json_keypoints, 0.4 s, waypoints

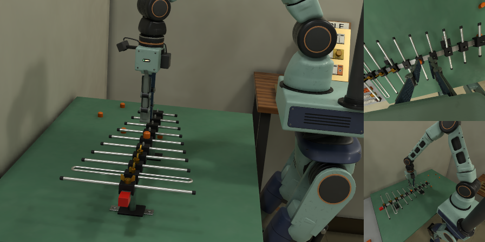R 457 160 176, 1 0 -100, -7 -100 0, 26. Base. Camera 275 1578 658, 6 -94 -33, -99 -9 8
{"arm": {"points": [455.6, 159.7, 296.2, 458.1, 182.7, 176.2, 455.0, 136.6, 176.2]}, "base": [0.0, 0.0, 0.000]}

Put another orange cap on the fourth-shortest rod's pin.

{"arm": {"points": [505.5, 26.4, 285.8, 507.6, 53.0, 165.7, 504.9, -1.0, 165.9]}}
